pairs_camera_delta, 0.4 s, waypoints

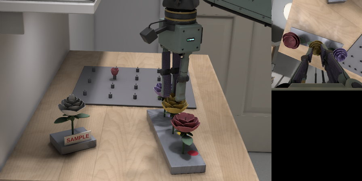R 85 -2 961, -2 93 37, -45 -34 83, 24. Base. Camera 1327, 3 -93 -37

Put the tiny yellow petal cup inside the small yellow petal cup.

position x=+0 y=+1 z=+1 grip=+7 | base forward=+0 left=+0 turn_left=+0.0
